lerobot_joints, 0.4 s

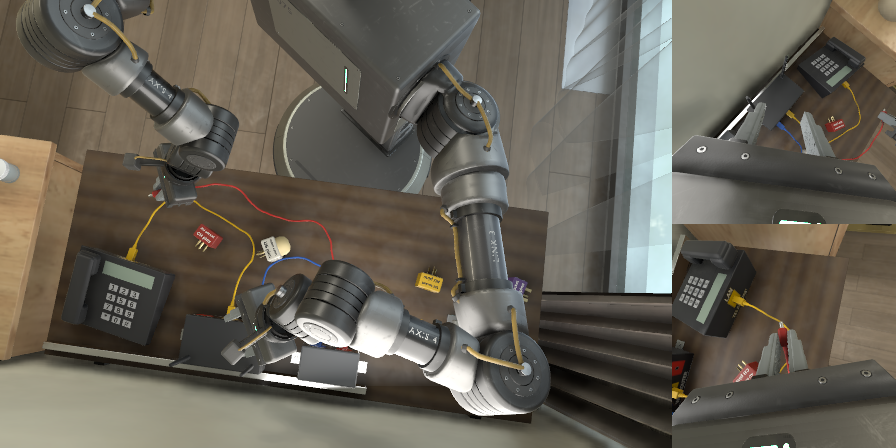R joints 120 -12 -124 116 -73 -7 60, 502 -75 922, 50 -27 -82, -47 -88 0, 12. L joints 110 51 -85 124 -76 -8 -39, 553 252 1070, 57 -24 -79, -40 -92 0, 50. Torso joints 670. Base. Camera 389 314 1919, -9 -9 -99, -71 70 0
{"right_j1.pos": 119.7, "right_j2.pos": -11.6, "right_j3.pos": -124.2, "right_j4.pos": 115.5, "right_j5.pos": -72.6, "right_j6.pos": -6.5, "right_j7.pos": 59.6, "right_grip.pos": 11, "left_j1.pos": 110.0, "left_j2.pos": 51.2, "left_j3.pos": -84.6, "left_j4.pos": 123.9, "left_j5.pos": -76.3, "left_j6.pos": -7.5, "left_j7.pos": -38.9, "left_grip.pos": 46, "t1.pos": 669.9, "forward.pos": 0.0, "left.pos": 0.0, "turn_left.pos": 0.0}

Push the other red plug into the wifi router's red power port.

{"right_j1.pos": 123.1, "right_j2.pos": -11.6, "right_j3.pos": -120.9, "right_j4.pos": 111.3, "right_j5.pos": -66.7, "right_j6.pos": -8.8, "right_j7.pos": 39.4, "right_grip.pos": 0, "left_j1.pos": 110.0, "left_j2.pos": 51.1, "left_j3.pos": -84.6, "left_j4.pos": 123.8, "left_j5.pos": -76.3, "left_j6.pos": -7.5, "left_j7.pos": -38.9, "left_grip.pos": 46, "t1.pos": 669.8, "forward.pos": 0.0, "left.pos": 0.0, "turn_left.pos": 0.0}
